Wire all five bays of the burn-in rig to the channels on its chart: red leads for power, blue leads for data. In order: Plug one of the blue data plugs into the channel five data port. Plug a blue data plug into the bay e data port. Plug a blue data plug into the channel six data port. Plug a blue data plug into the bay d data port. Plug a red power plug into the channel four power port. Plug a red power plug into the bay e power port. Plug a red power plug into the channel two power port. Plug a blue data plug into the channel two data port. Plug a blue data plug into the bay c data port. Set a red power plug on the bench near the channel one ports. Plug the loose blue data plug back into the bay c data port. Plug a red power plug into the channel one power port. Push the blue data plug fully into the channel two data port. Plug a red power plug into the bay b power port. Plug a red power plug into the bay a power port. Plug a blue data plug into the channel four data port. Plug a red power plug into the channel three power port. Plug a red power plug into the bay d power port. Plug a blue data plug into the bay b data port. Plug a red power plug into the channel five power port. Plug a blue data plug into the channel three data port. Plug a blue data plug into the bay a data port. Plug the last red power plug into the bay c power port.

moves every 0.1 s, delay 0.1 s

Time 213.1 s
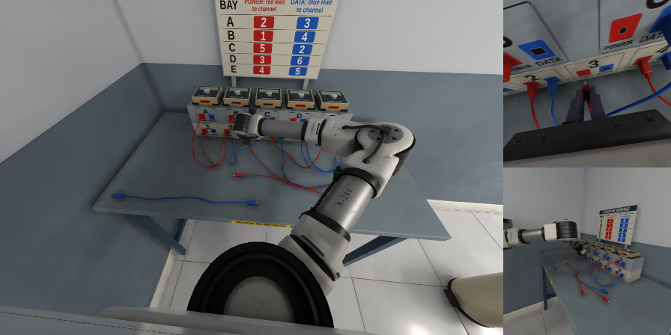C550 R501625403505577563600500492012e567557314 E505550

hold
R500500500
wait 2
R500500505
R501499510
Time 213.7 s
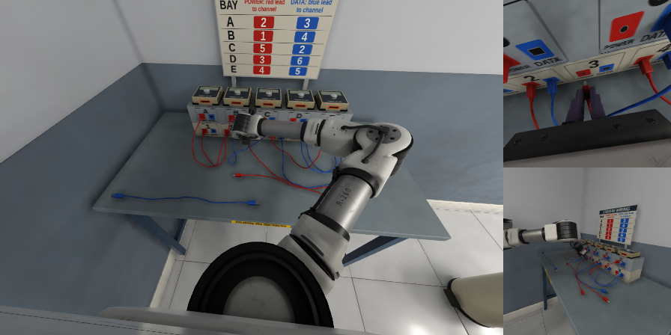C550 R501626404505577563600500491012e567557314 E505550

R501500512
R501500510
R501500509
R501500508
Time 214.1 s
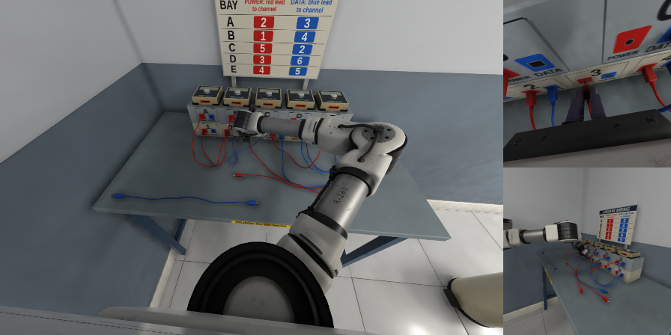C550 R501625408506577563600500491012e565558316 E505550

R501500509
R501500509
R501501508
hold
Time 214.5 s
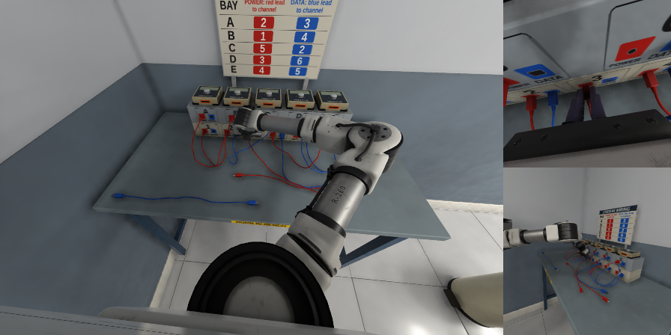C550 R501625410505578562600500491012e564558317 E505550

hold
R500501502
R500501499
R500500498
hold
